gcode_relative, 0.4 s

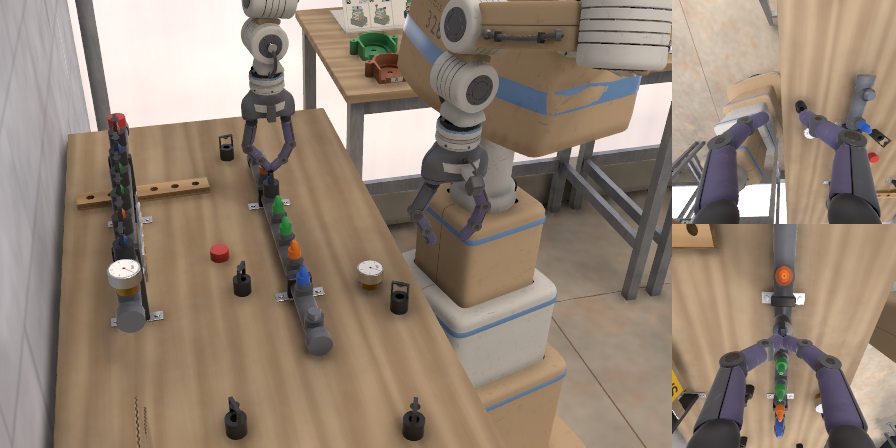R 383 -138 111, -1 0 -100, -97 25 1, 0, tips 0 -8 145, 0 5 146. L 289 272 180, 1 0 -100, 97 -24 1, 35, tips 0 26 146, 0 -26 147. Base. Camera 887 1036 840, -40 -73 -56, -88 47 1

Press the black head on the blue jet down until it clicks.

T1 G91 G1 X0.3 Y-2.7 Z5.5 A0.0 B0.0 C-0.8 S58.0
T1 M100 (thumb) 0.0 -31.6 2.0
T1 M100 (index) 0.0 37.8 3.7
T2 G91 G1 X0.0 Y0.0 Z0.0 A0.0 B0.0 C0.0 S35.3
